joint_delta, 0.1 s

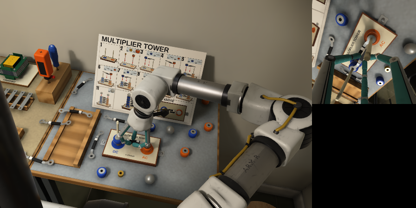R joints 112 42 -110 115 -85 66 70, 466 -56 59, 9 16 -98, -100 0 -9, 12, tips 0 -16 199, 7 7 197, -8 7 197. Torso joints 269. Base. Camera -75 -163 870, 67 5 -74, 17 -98 9

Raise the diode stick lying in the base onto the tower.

R525523514503527526476527t500487500i516507502m485507502 T501
